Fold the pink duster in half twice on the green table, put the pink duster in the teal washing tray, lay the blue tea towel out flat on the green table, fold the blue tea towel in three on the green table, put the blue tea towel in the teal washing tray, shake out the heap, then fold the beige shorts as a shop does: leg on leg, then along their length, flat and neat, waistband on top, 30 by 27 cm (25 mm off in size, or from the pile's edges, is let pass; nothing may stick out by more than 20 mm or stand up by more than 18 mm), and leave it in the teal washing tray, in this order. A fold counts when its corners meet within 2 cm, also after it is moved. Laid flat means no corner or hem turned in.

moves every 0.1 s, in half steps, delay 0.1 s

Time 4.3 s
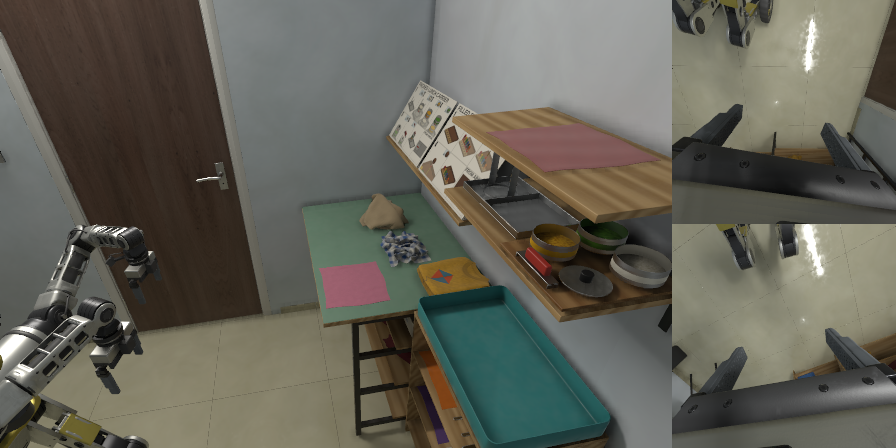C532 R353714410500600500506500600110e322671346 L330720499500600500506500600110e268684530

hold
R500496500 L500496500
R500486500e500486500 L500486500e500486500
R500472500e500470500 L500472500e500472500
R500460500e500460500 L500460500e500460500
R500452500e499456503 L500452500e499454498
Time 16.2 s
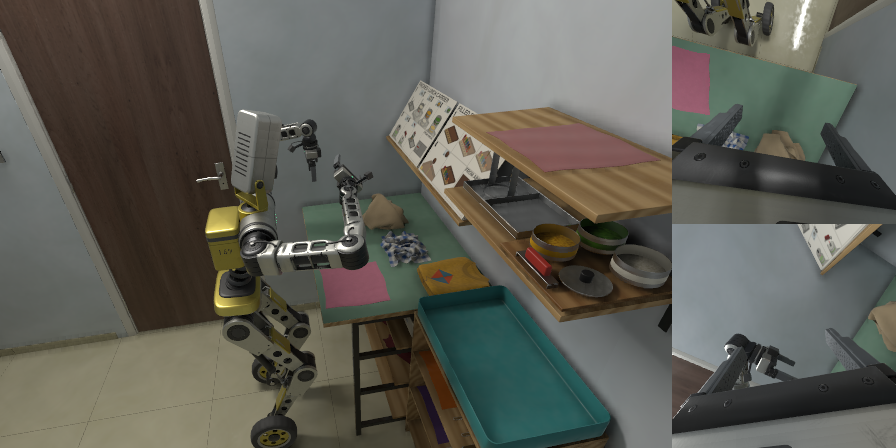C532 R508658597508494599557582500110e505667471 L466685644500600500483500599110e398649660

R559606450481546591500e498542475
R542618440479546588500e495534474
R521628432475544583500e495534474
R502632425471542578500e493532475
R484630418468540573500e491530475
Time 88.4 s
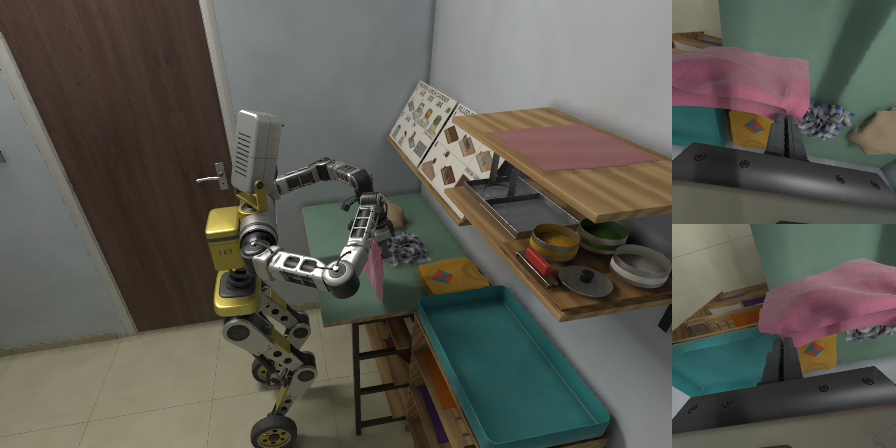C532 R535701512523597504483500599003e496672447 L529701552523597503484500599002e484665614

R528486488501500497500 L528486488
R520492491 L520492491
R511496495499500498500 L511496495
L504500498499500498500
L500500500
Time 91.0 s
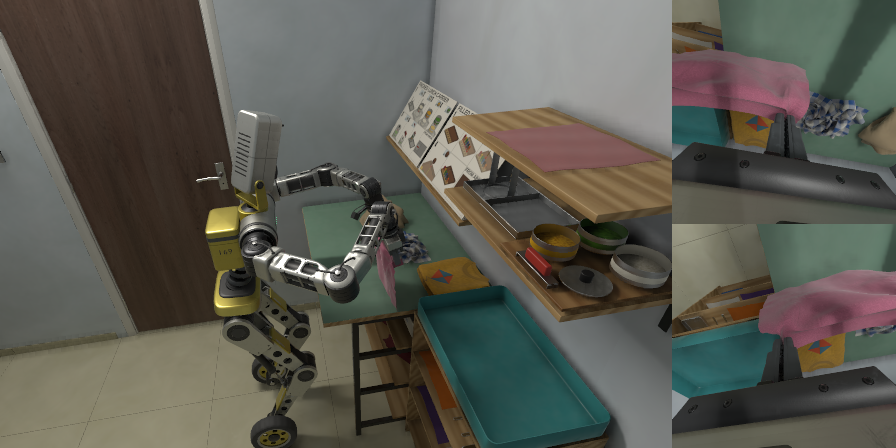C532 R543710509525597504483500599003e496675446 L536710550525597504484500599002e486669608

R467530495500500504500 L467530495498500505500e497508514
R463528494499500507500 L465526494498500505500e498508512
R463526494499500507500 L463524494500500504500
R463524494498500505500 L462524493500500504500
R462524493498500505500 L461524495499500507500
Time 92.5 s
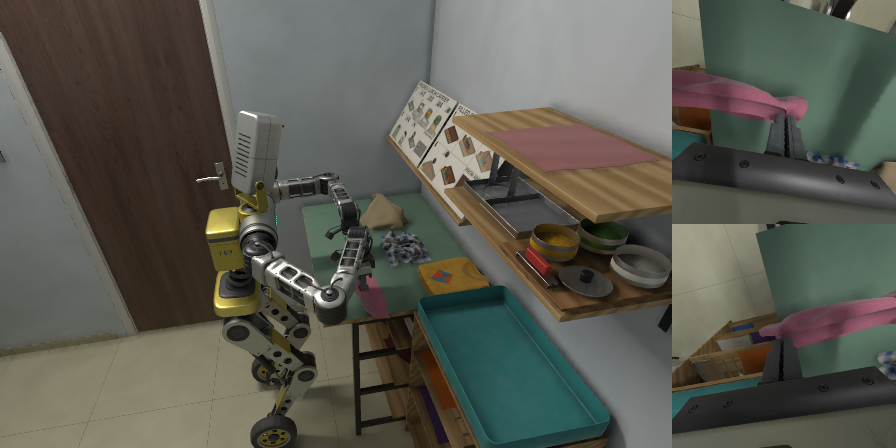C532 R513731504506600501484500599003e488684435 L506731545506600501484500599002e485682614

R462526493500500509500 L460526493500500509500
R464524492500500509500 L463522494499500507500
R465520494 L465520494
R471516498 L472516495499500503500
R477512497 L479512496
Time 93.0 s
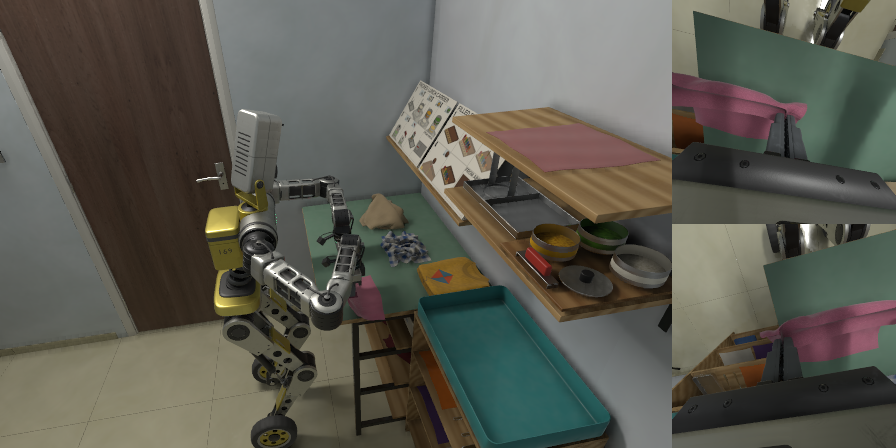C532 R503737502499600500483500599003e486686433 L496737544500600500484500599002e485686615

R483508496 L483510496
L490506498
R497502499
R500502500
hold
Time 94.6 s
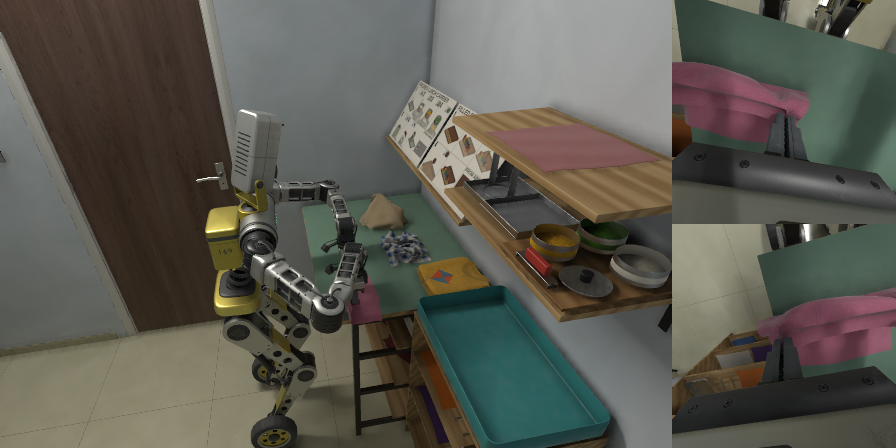C532 R506746503499600500483500599003e486690434 L500746544499600500484500599002e484691615

R526518504 L526518504
R524516505 L526518504
R524516505 L526518504
R526518504 L524518505
R526518504 L524518505
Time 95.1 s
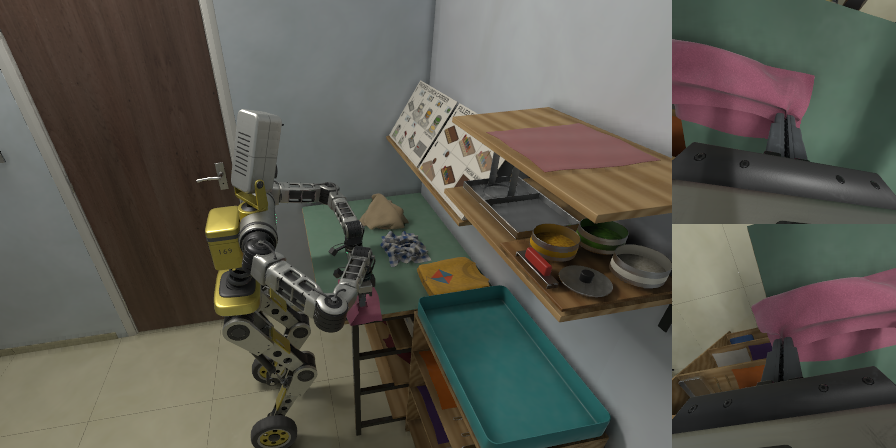C532 R513751504499600500483500599003e488692437 L507751545499600500484500599002e484693613

R524518505 L526518504
R524520505 L526518504
R523520503 L523518503
R523518503 L523520503
R523518503 L524520505
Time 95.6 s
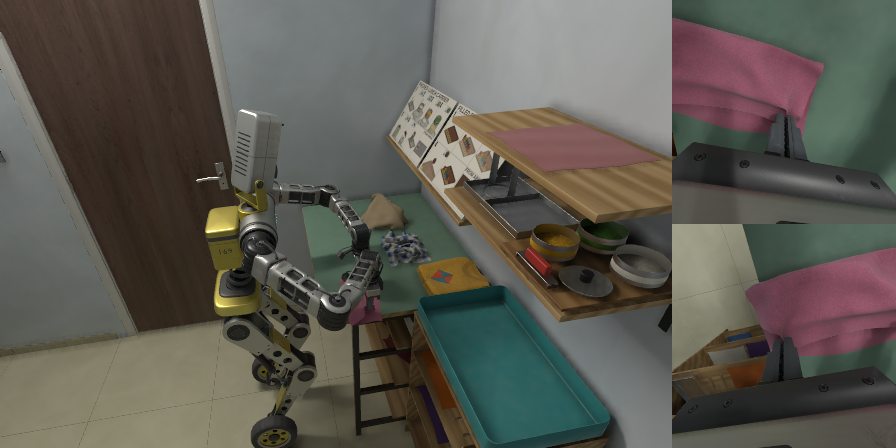C532 R520757505499600500483500599003e490695440 L514757547499600500484500599002e484695612

R523518503 L524518505
R519516505 L520516502
R514514503 L516514502
R512510502 L512510502
R507506501 L508506503
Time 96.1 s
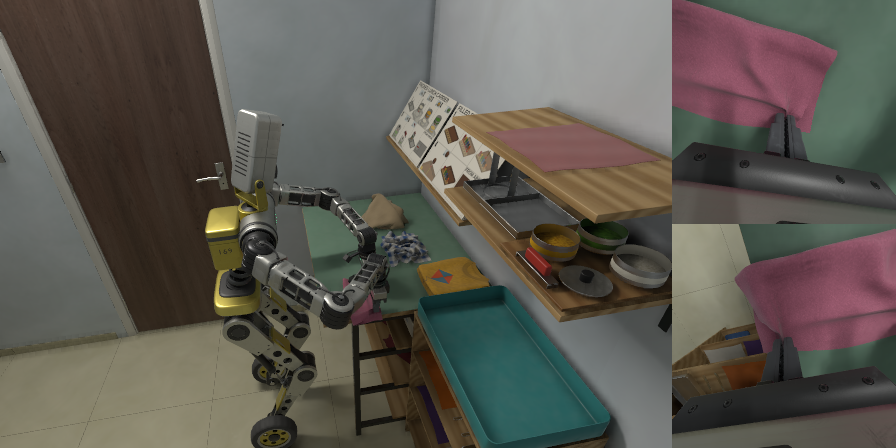C532 R525761506499600500483500599003e492697443 L520761547499600500484500599002e484697609

R503502501 L503502501
hold
hold
R502502499 L501500502501500497500
R504504500499502498500 L503502501e503494501
R504504500e503494501 L503504501e503494501
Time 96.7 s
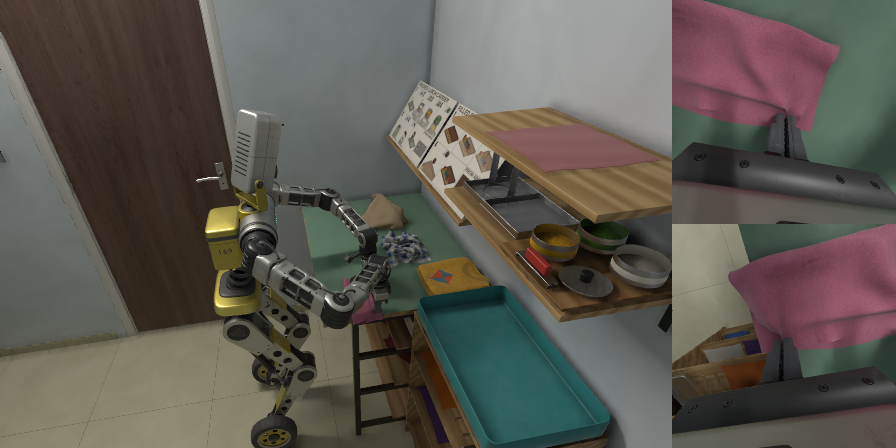C532 R527762506499600500483500599003e492697444 L521762548500600500484500599002e484698609

R504502500 L504502498
L502502499500498500500
L500502500
hold
hold
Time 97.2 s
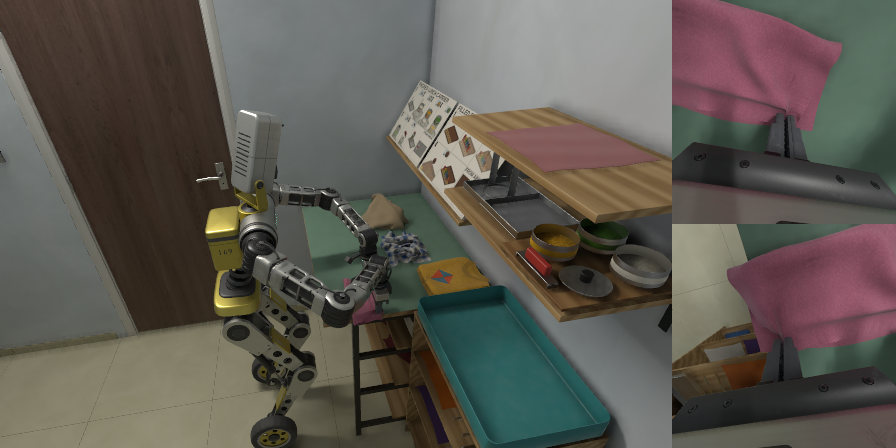C532 R527763506500600500484500599003e493696444 L521763548500600500483500599002e484697609

R499502498500500500505 L499500503500500500505
R500502496500500500507 L500500504500500500507
R500500496 L500500504
R502500495500500500505 L500500504500500500505
R501500493 L498500505
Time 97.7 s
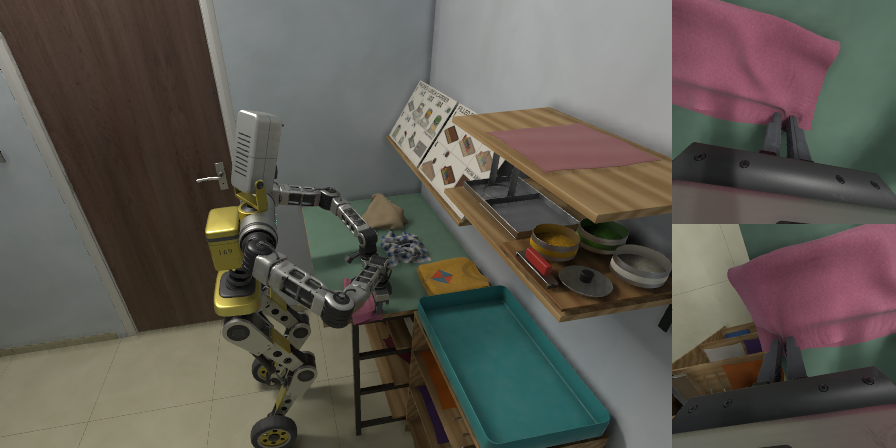C532 R527763506500600500484500599014e492696444 L521763549500600500483500599014e484697609

R501500493500500500505 L498500505500500500504
R500502496 L500502504
R501502497500500500504 L500502504500500500505
R500500496 L500500504
R500500496500500500505 L500500504500500500505
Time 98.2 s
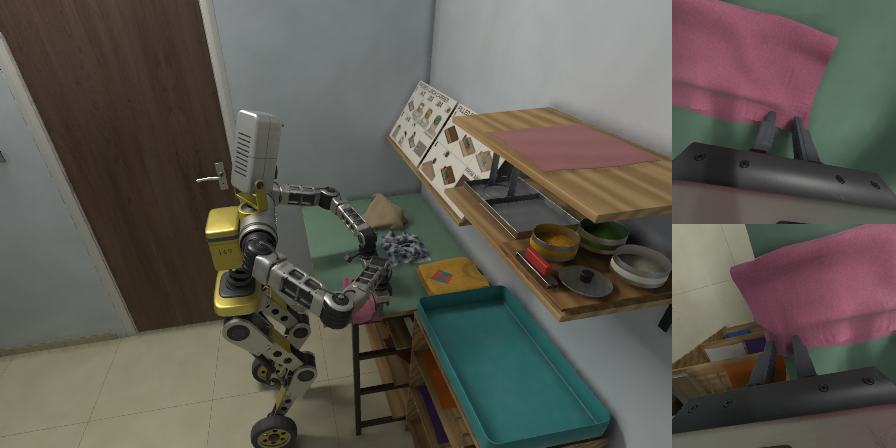C532 R528763504500600500484500599023e492696443 L521763550501600500483500599023e484697611

R502500495 L501500506
R502500495 L498500505
L499500503
hold
hold
hold
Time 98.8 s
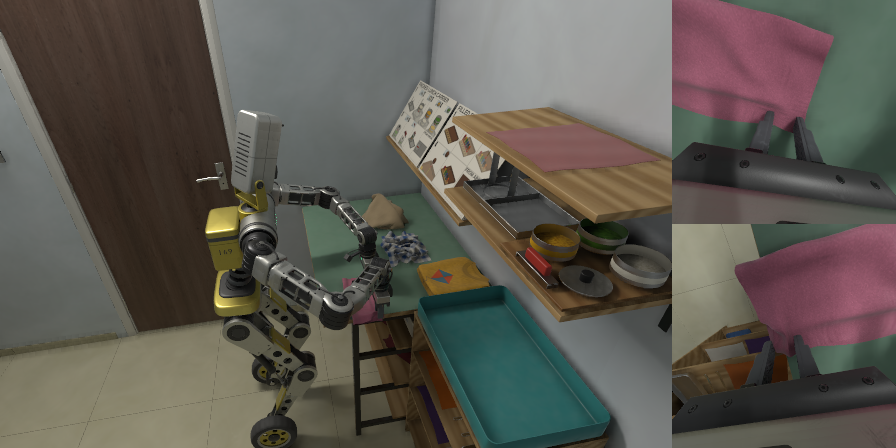C532 R528763503500600500484500599028e491696442 L521763551501600500483500599028e483697612

R500490500500500500503 L501490502500500500503
R499476498500500500508 L499476503500502500509
R500466496502498499500 L499466503500504500500
R500462496504496500507 L499462503500508500508
R498462494507496501500 L496462506500516500500
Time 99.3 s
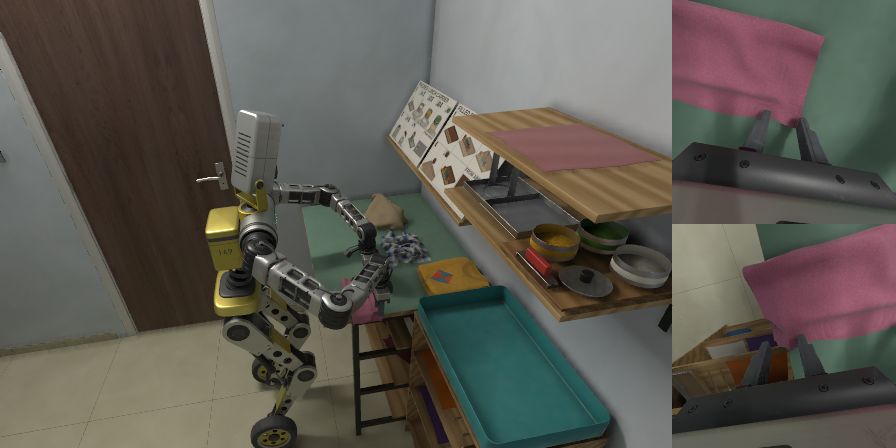C532 R528757503501600501483499599043e491694441 L521757551501600500486500599045e484695613

R495462493512494502506 L492462506500522500508
R492464491513492501500 L488462507500524500500
R488466488512492502507 L485466506500524500509
R485468485512492502500 L481468506500524500500
R483472481512492502506 L475472507500526500508
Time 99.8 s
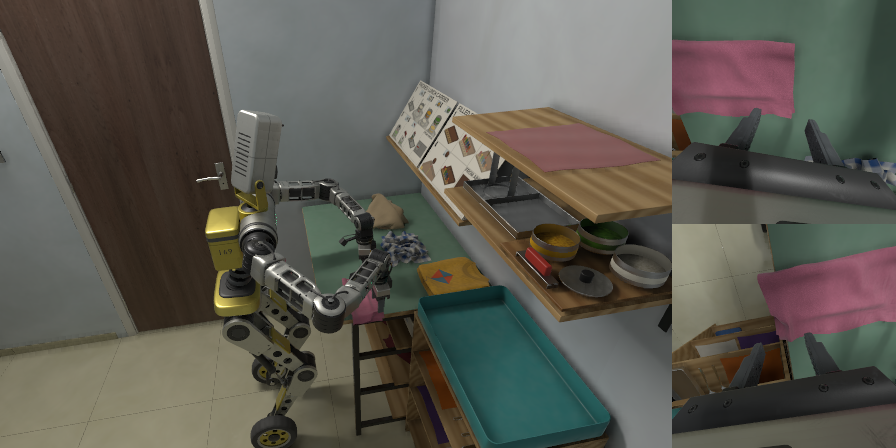C532 R526747500499599511477489597056e487691435 L518747553501600500506500600062e484690617

R480474480513490501500 L473474507500526500500e494480522
R478478479513492501505 L471478508501524502506
R477484477512494502500 L470484506501522502500
R477490477509494500503 L473490507500518500504
R481494482507494501500 L476494506500514500500
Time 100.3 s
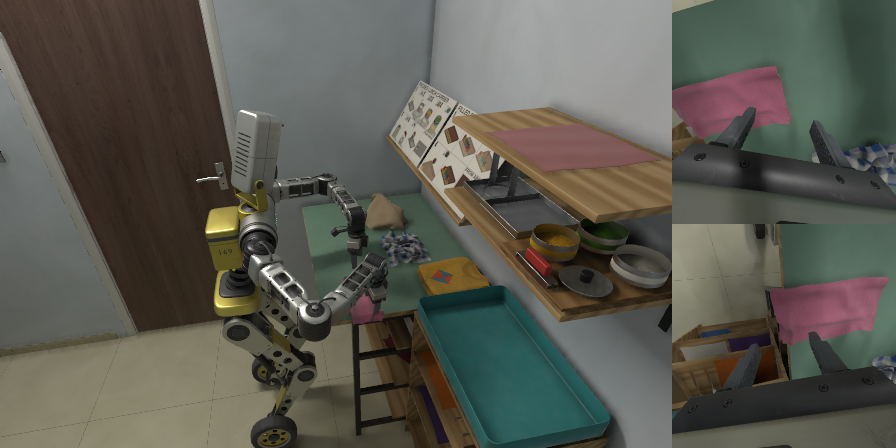C532 R520741494497597523470478593070e478688426 L510741555501600500529500596080e482686622

R488496488505496502500 L482496503500512500500
R495500493
R497500499 L498500501
hold
hold
R500504496507502501500
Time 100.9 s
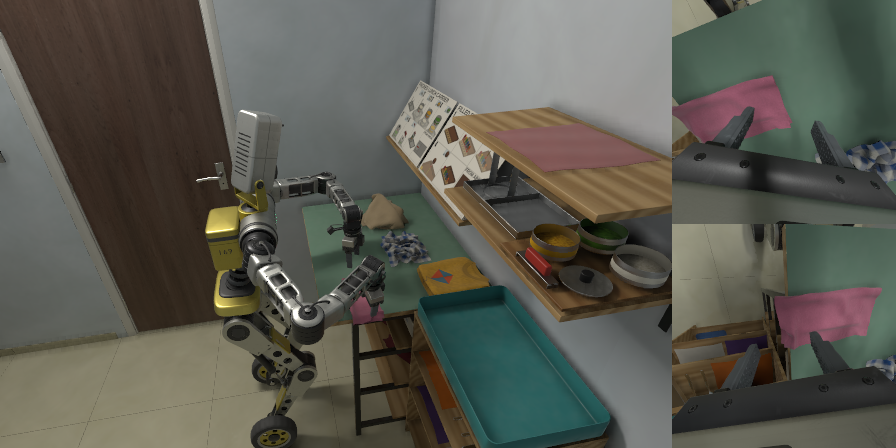C532 R518741492496597526468474591070e473687423 L507740556501600500535500594080e481686624

R501508493513502505497
R503512488520504506500
R503514488525506507500
R503516486528508510500
R504516485529508511496
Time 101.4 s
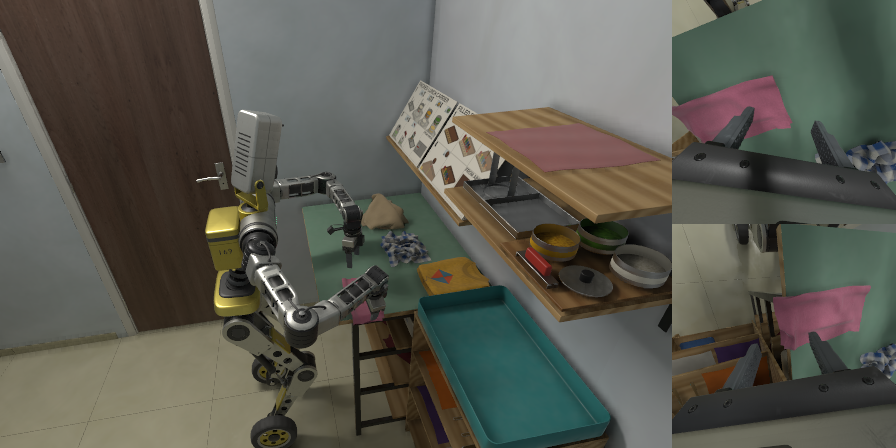C532 R518743490493592539472460587067e469688420 L507741556501600500535500594080e481686624

R504518485530508509500
R502518488530508509500
R501518493531508511500
R503520497531508511497
R501520497530506509500
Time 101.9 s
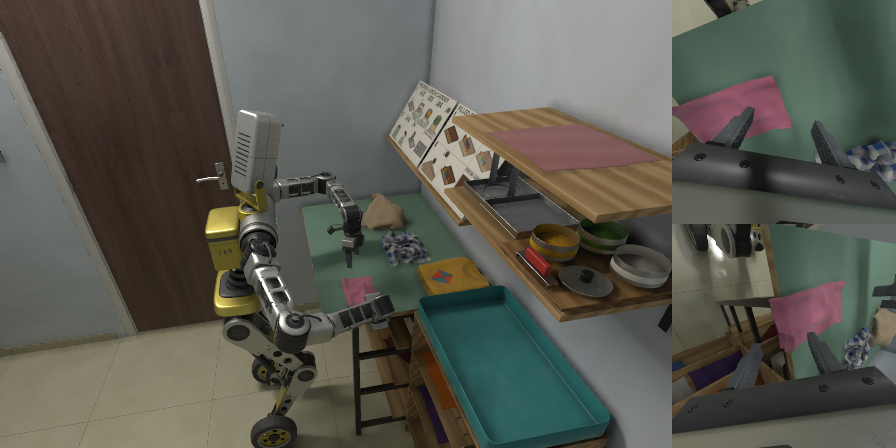C532 R519748487489576564484435574063e464689417 L507741556501600500535500594080e481686624

R501520502530506509500
R500520504532504508500
R500522504533500505500e511522510
R499522503533500505500
R500520504533500505500
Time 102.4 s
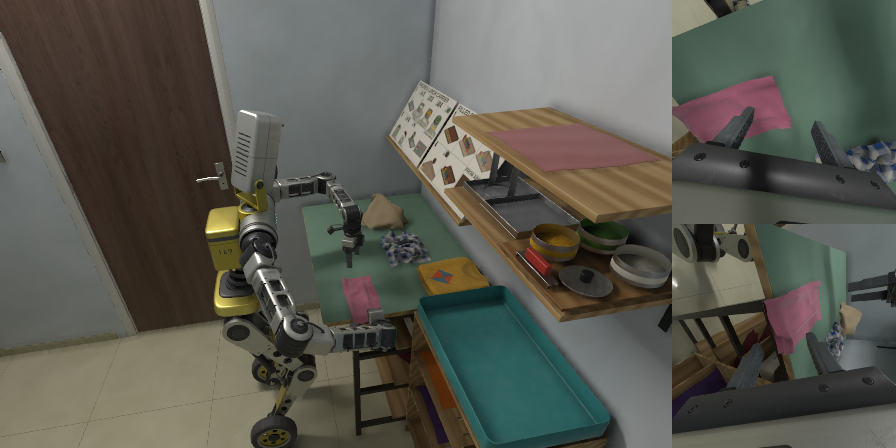C532 R519754487486552584492415552060e464695419 L507741556501600500535500594080e481686624

R500524504533500505500
R499524503533500505500e509556526
R499524503532500504500e506562530
R499526503530500504500e507564536
R501524502528500505500e507562541
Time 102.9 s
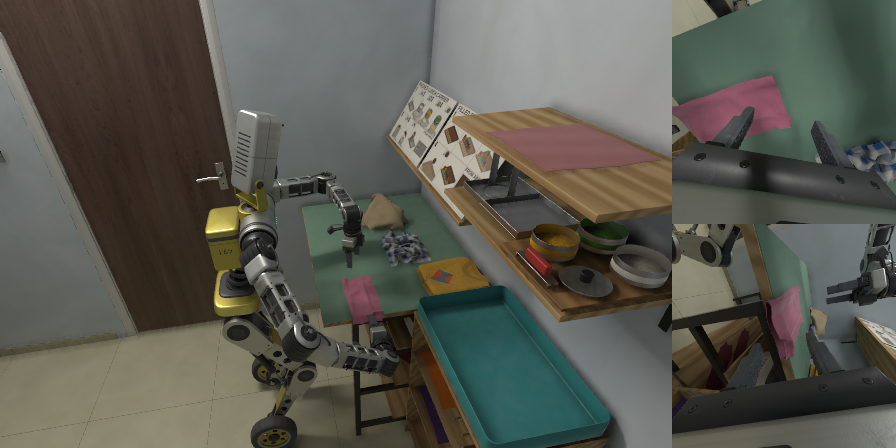C532 R519760487485523596496403522060e468708425 L507741556501600500535500594080e481686624

R498520501526500504500e507556541
R498516501519500505500e507542536
R500512500512500503500e506530530
R501506502507500501500
hold
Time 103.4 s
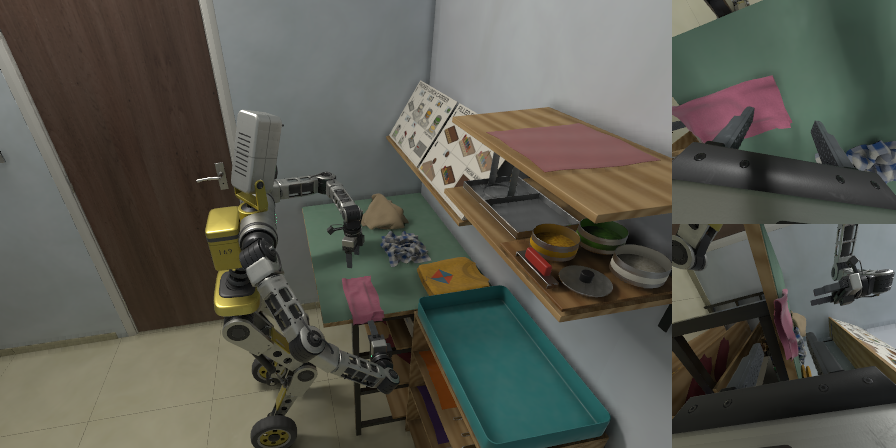C532 R519765488484501599500400501060e469721435 L507740556501600500535500594080e481686624

R500502500
hold
hold
R500498504
R500498509
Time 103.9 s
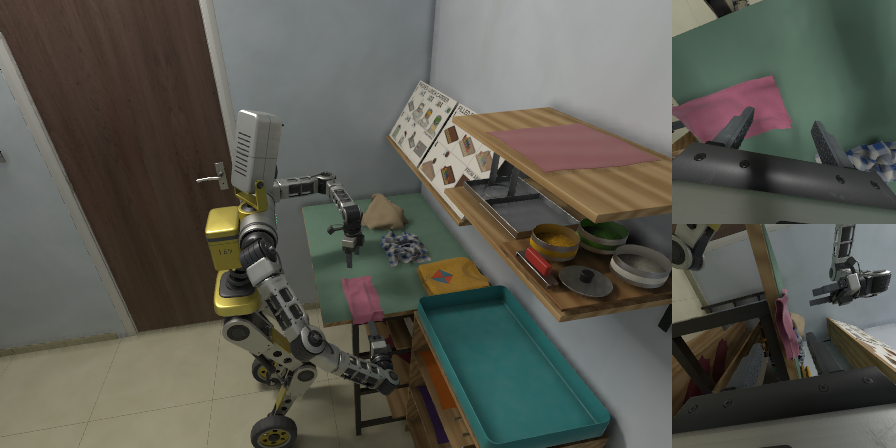C532 R519765488484500599500400500060e470722436 L507741556501600500535500594080e481686624

R498500512
R497500514e491510500
R496498517e487512499
R497498519500500500497e489508500
R497496519e492506501
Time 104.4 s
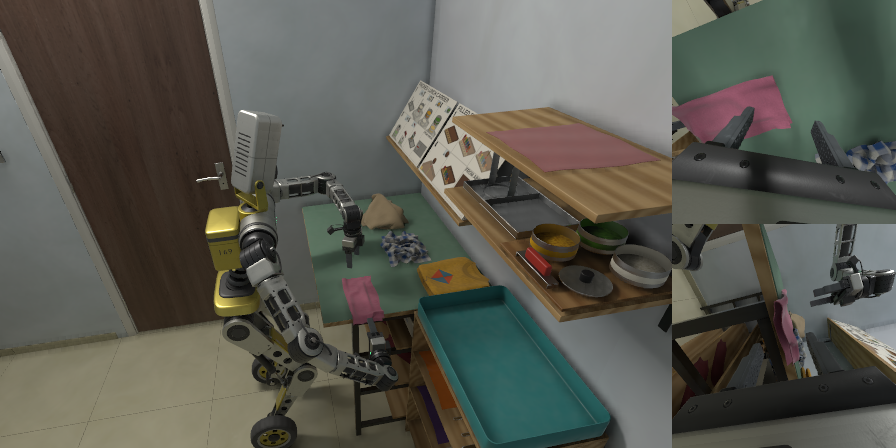C532 R518765492484500599500400500060e468723436 L507741556501600500535500594080e481686624

R495498519e491506500
R495500519e492506501
R497498519e494508501
R497498519e492508501
R499496518500500500476e492508501
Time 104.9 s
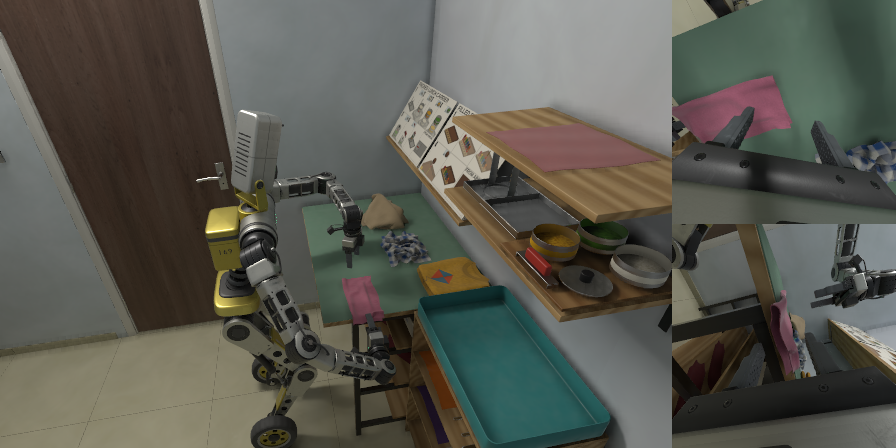C532 R517764497484500599500400500057e466725436 L507741556501600500535500594080e481686624

R498494510e494504501
R499492503500500500461e493502499
R501490502e493502499
R499494507500500500497e494506501
R499500507e494508502
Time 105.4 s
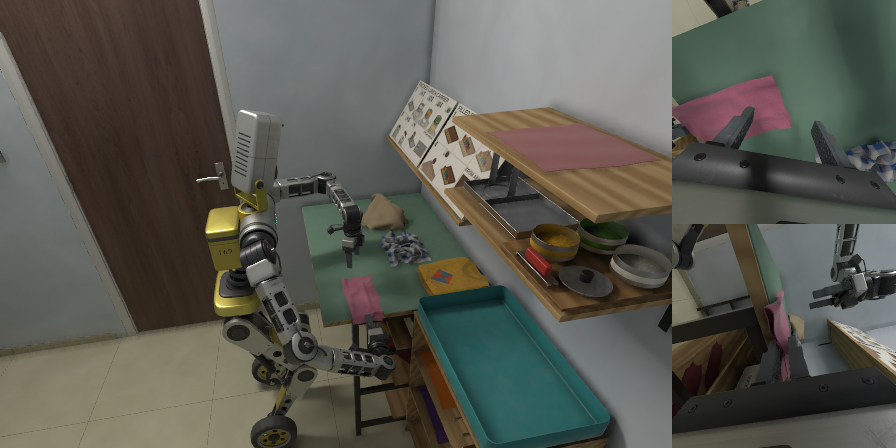C532 R517762499484500599500400500010e464726436 L507741556501600500535500594080e481686624

R498502505e496508506
R499502503e498506505
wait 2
R500500500500500500503
R500500500500500500495
R500500500500500500495
R500500500500500500495
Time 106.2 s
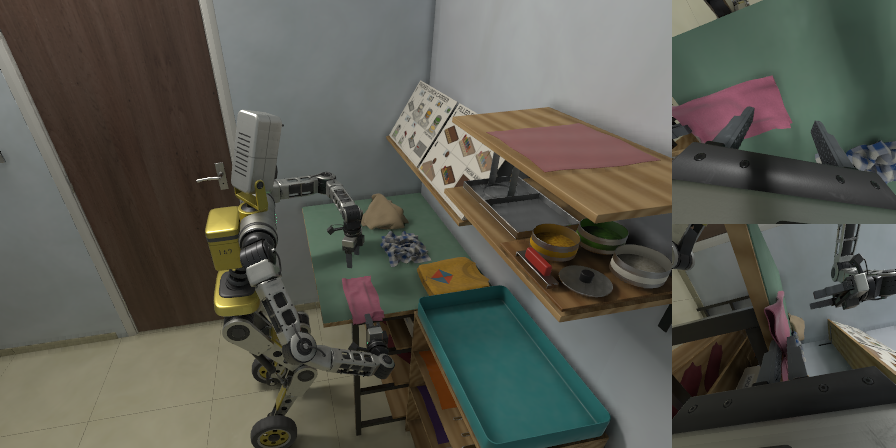C532 R517763500484500599500400500010e463728437 L507741556501600500535500594080e481686624

hold
hold
hold
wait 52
R502500495e495508504 L498498505500506500500
R503500488497500499500e495508504 L498498512500514500500
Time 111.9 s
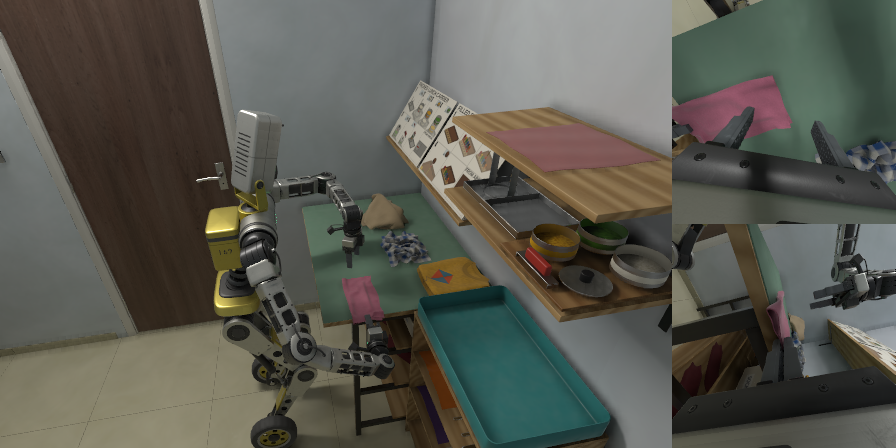C532 R517763500484500599500400500003e463728437 L507741556501600500536500593080e481686624

R503500481e496502500 L498496516500520500500
R504498479497500499500e499498498 L496496521500524500500
R504498474496500500500 L495496524500528500500
R505496472496500500500 L496496526500530500500
R506494469493500499500 L497498528500530500500
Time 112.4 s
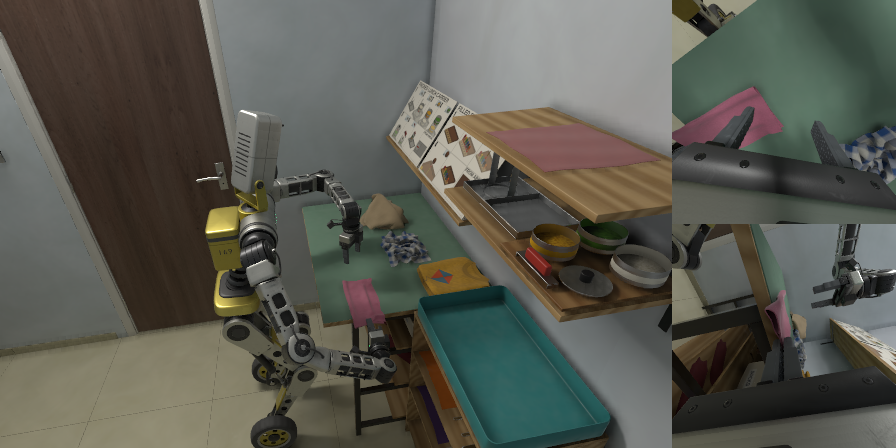C532 R518762494484503599500400503003e462728437 L506739561501600499555500583080e479685628

R505494467493500499500 L497500528501528502500
R506494465491500500500 L496500526501526502500
R506494463490500498500 L497500528500526500500
R506492463490500498500 L497500528500526500500
R506490463488500498500 L497500528500524500500
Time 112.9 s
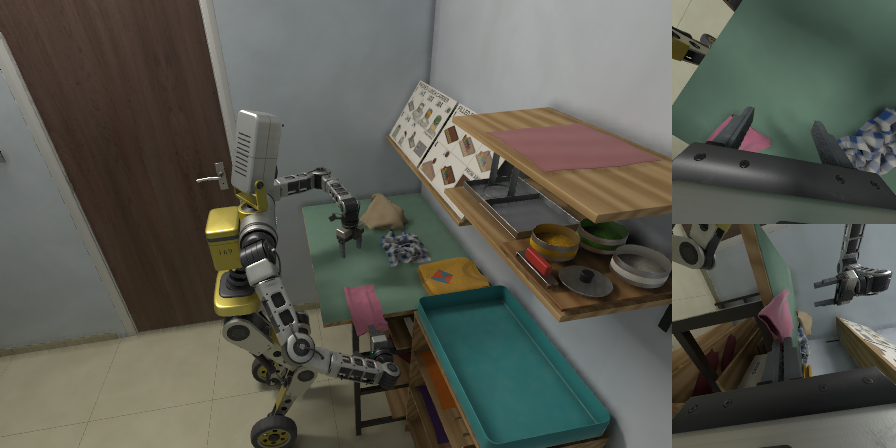C532 R519761485484511598498401511003e462724433 L505739569500600499575500566080e476685634

R506488469488500498500 L496500526500526500500
R505486476486500497500 L497500523500528500500
R502486488479500496500 L498500520500524500500
R500484500474500496500 L499500518502518499500
R500480509472500495500 L497500514502516499500e493492509
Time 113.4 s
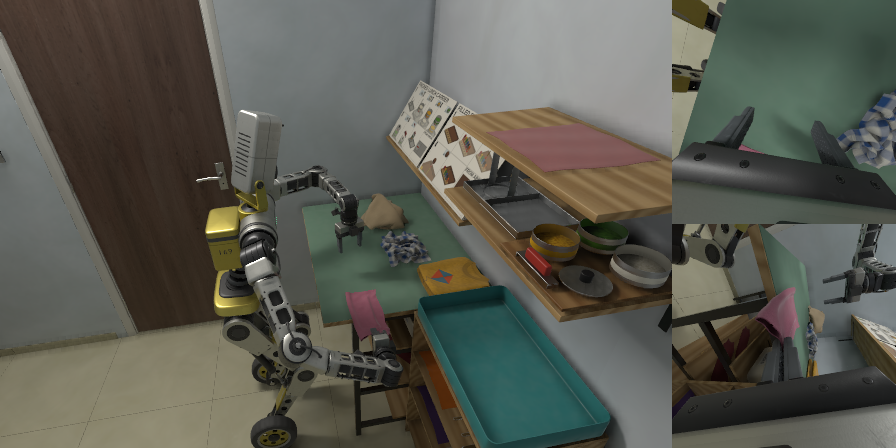C532 R520757479485527595496404527003e461718428 L504739575500600499589500546080e472684640

R497476512472500495500 L497500512500516500500e494492507
R496474517472500495500 L498500510500516500500
R497474519472500497500 L498500510500516500500
R497476519472500497500 L500500509500514500500
R495476519472500495500 L499500507500514500500
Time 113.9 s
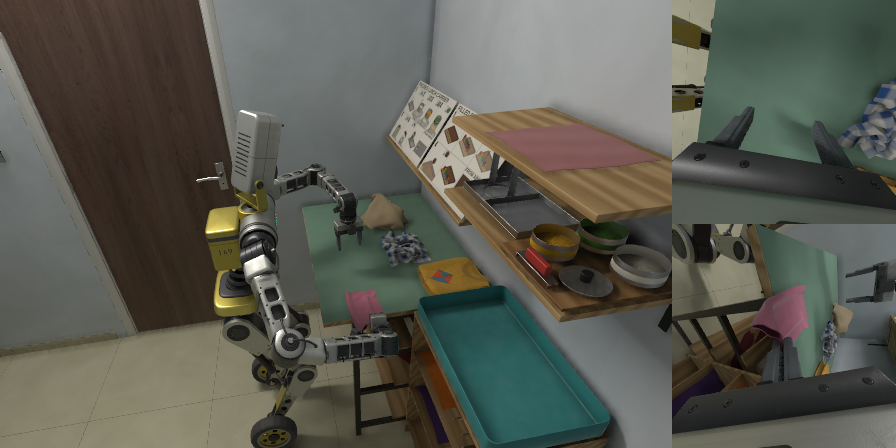C532 R520751483486552584492415552003e458708421 L504739578500600500595500532080e470683642

R497478519472500495500 L499500507500512500500
R497480519472500495500 L499500507500510500500
R497482519472500495500 L501500506500508500500
R495484519470500496500 L500500504
R496484521470500496500 L500500504500502500500
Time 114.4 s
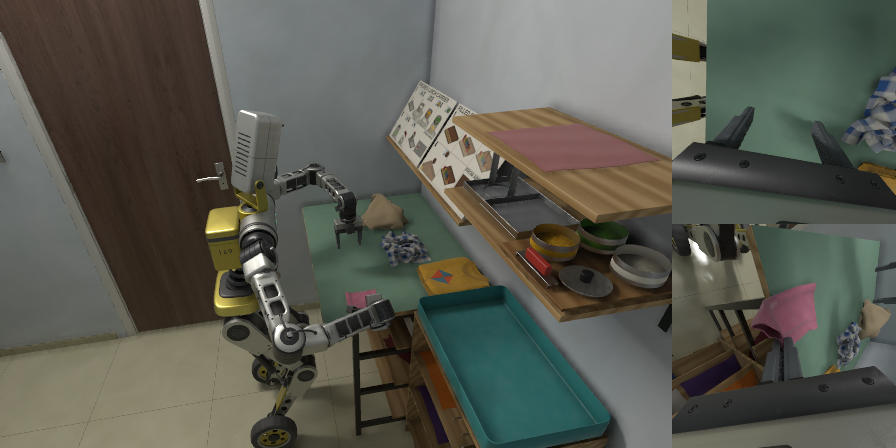C532 R519745488490574567488433573003e460701418 L503739580500600500597500523080e469683644

R496484521472500495500 L498500505500504500500
R496486521472500495500 L498500505500504500500
R497486523470500496500 L500500504500504500500
R496486526470500496500 L500500504500504500500
R495486524470500496500e542502527 L500500504500504500500
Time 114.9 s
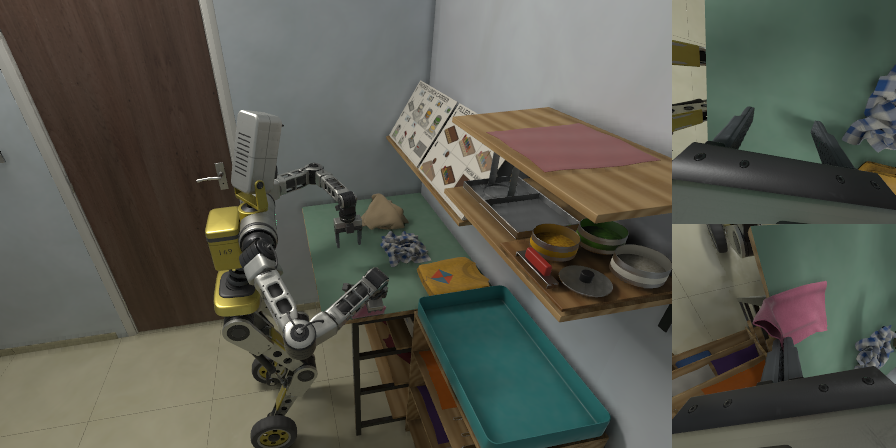C532 R518741494494590543486457589003e467702422 L503739582500600500598500520080e468683645

R496488521474500496500e542494527 L499500503500504500500
R497490519477500497500e538498527 L500500500
R498494516481500497500e531504526 L500500500500502500500
R498496512488500497500e521502519 L500500500500502500500
R498498505493500499500
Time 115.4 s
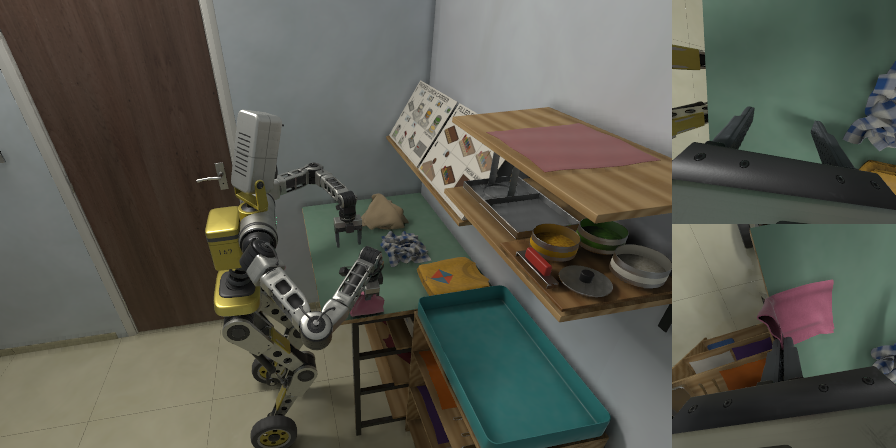C532 R517738500497597522485478596003e478702430 L503739582500600499599500517080e467683645

hold
hold
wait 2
R501502506497500499500 L500500500497500499500
R498504512493498499500 L499500503496500500500
R496504517488498498500 L500502504491500500500
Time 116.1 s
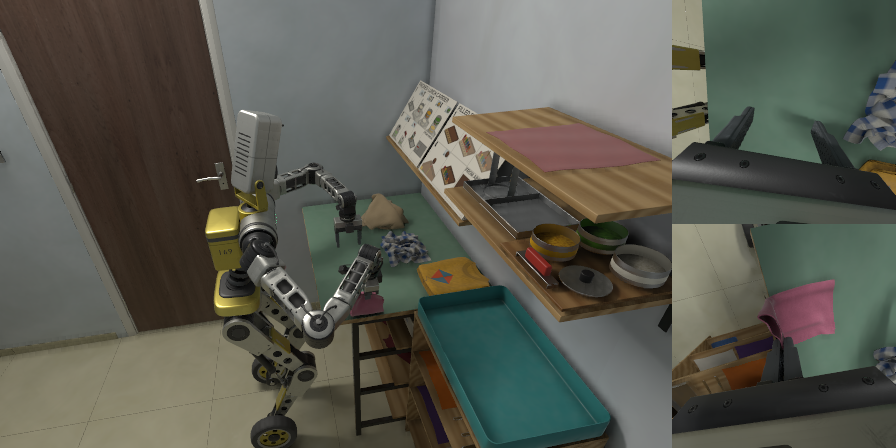C532 R517738500498598520485480597003e480702431 L503739582501600499599500517080e467683645

R498504520484500498500 L501504506488500498497
R497506523481500497500 L499504507488500498497
R497508523481500497500e533496536 L499504507488500498500
R497508523481500497500e534484533 L499504507488500497500
R497508523481500497500e534482538 L499504507486500497500
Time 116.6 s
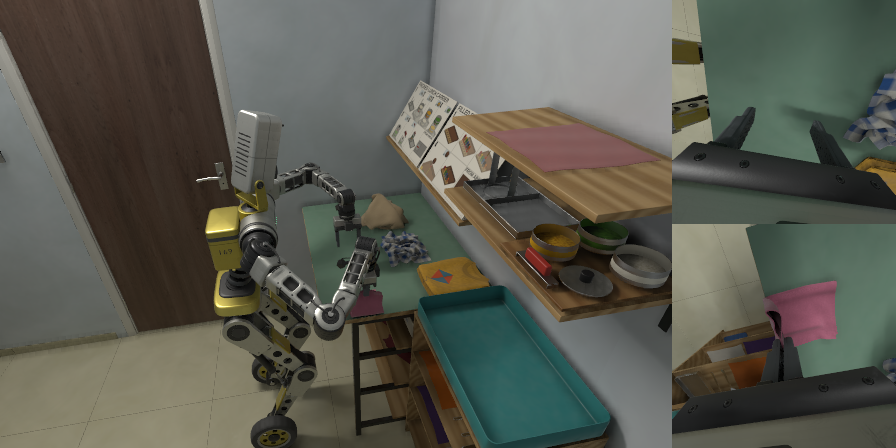C532 R516740506499600505484495599003e487703440 L503740584502599489599500516077e462685650

R497508523481500495500e532482538 L499506507486500497500
R497510523481500495500e532478538 L499506507488500497500
R497512523481500497500e531476541 L498506505488500497500
R498512520481500497500e528476540 L500504504487500499497
R498512520483500496500e525480542 L501504506487500499500
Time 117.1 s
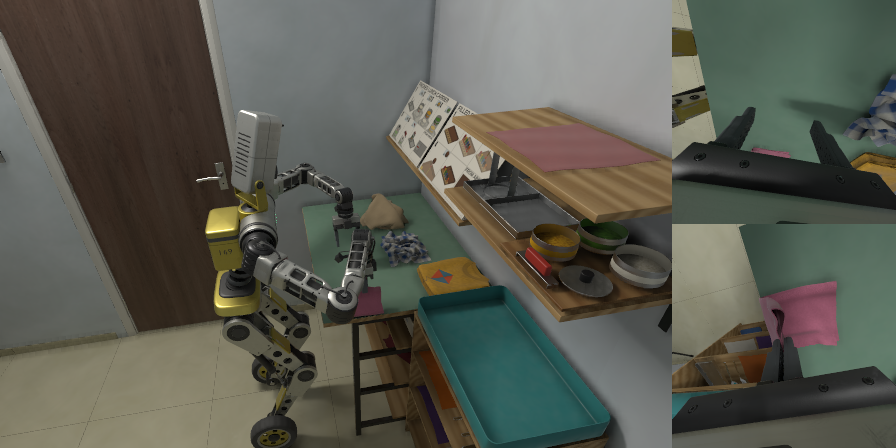C532 R515743512503599487484514598003e496698450 L502742585505597477599499517077e455687655

R497514523484500498500e524480544 L500508509486500497500
R497516523486500497500e522478545 L499508507486500497500
R498516520486500497500e519480544 L498508505488500498500
R497516519486500497500e517478545 L500506504488500498500
R497518519486500497500e515478546 L500508504488500497497
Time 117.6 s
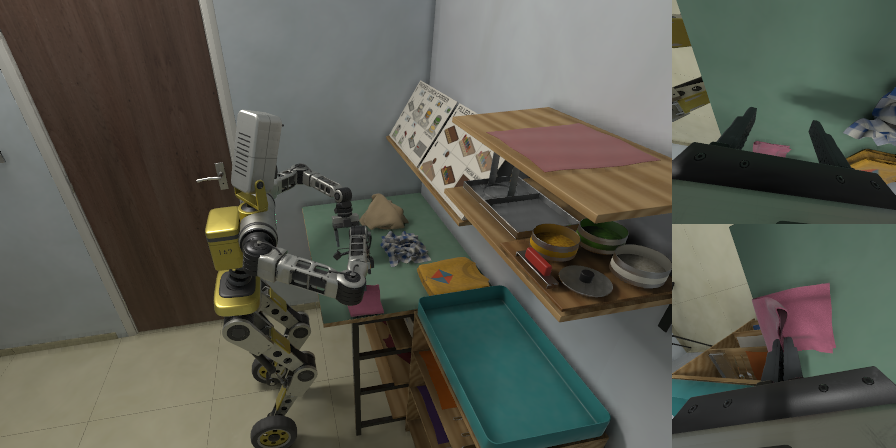C532 R515747518505596471485529594003e502692462 L502743587506593465599500516074e449689658

R497518519486500497500e514480546 L499508507488500497500
R497518519486500497500e511484545 L500508504487500499500
R497518519487500499500e509482546 L501508502488500498500
R499520518488500498500e507484551 L500508500490500498500
R499520518488500498500e504492544 L497508499491500500500
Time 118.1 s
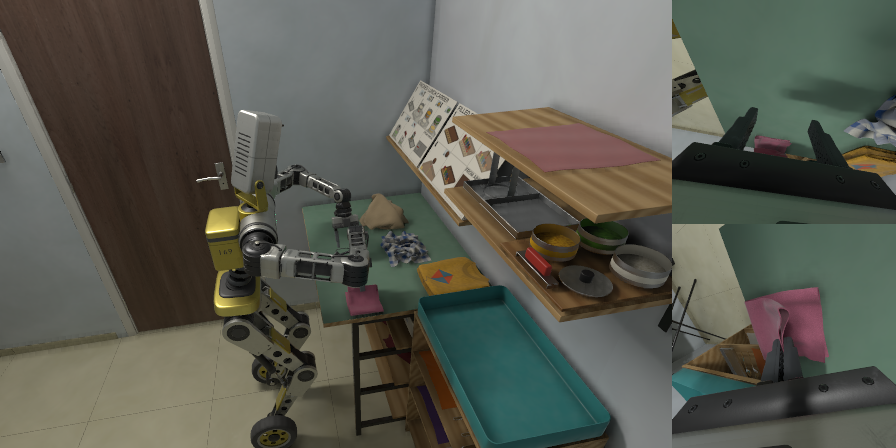C532 R514752523507591459485542590003e506686476 L502745588508589454599500516071e444691661

R498520516488500498500e502496545 L500508500493500499500
R497520514490500498500e500500541 L500508500495500498500
R499516513492500497500e499506533 L500506500496500500500
R498514510493500499500 L500504500496500500500
R499510507 L500504500
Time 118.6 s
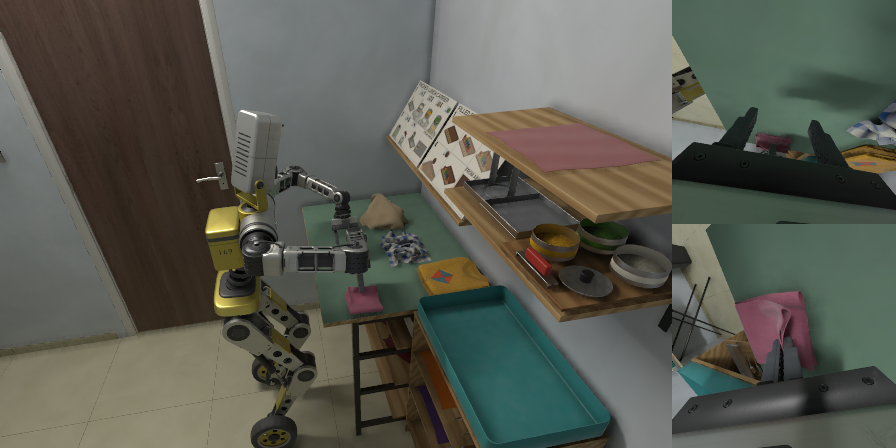C532 R513757528509586450487551585003e506686487 L502748588508585449599500516071e441693661

hold
R500502500
hold
hold
R499502503
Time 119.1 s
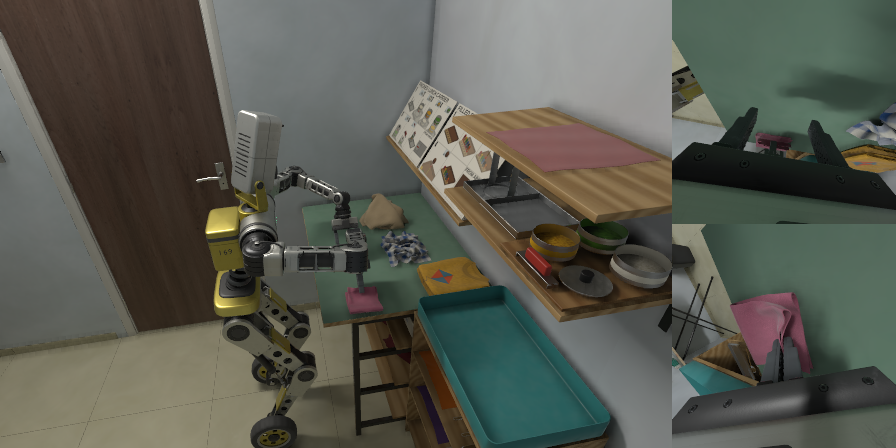C532 R513758528509585448487553584003e506687489 L502748588509585448599500516071e441693661

R498504505
R500502504
hold
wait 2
R500500500498500501504
hold
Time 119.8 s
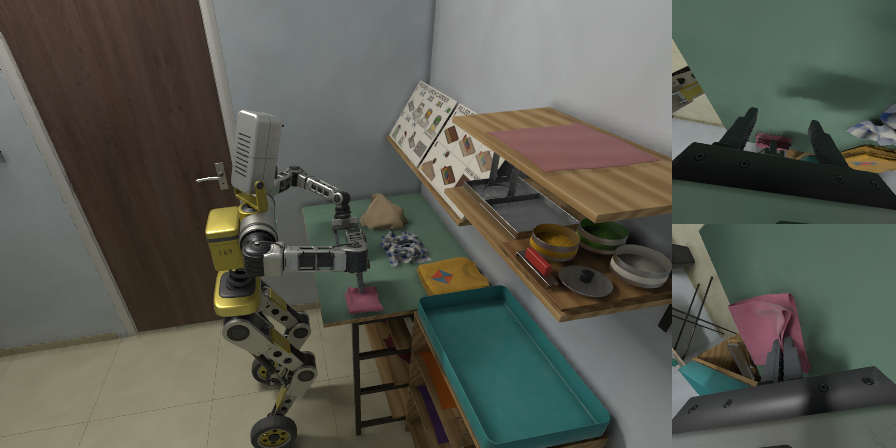C532 R513759529509585448487553584003e506687490 L502748588509585448599500516071e441693661

R500500500500500500509
R500498500
R500496500500500500503
hold
hold
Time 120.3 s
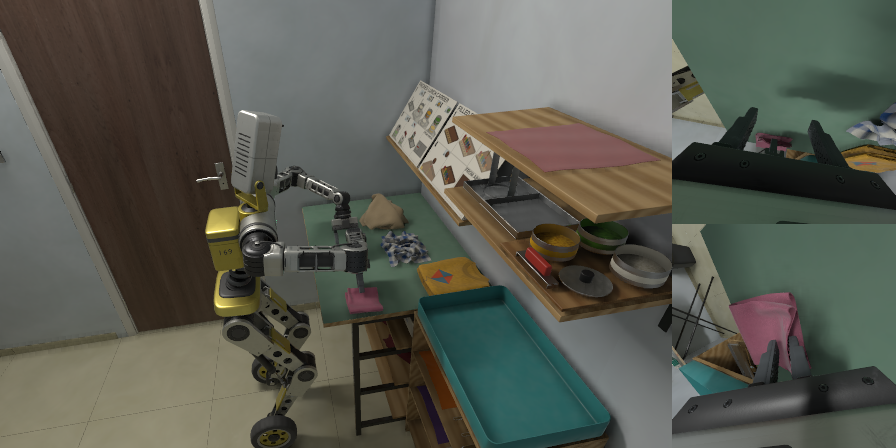C532 R513758529509585448486553584016e506687490 L502748588509585448599500516071e441693661

hold
R499496507
R497492514500500500505e500484520
R495486519
R496480521502500499505e499482518
R496474517506500499500e501480502
